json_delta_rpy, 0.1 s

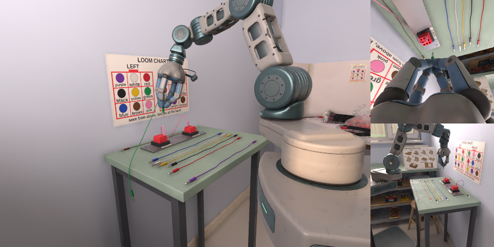R 494 -305 1033, 28 21 -94, 10 96 25, 1, tips 0 -8 158, 11 0 157, 0 11 160, -9 0 161. Base. Camera 239 434 1120, 22 -95 -22, -98 -22 -4

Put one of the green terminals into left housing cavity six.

{"arm": {"position": {"x": 4.6, "y": -4.7, "z": -4.7}, "rotation": {"roll": -0.1, "pitch": 0.1, "yaw": 0.5}}}
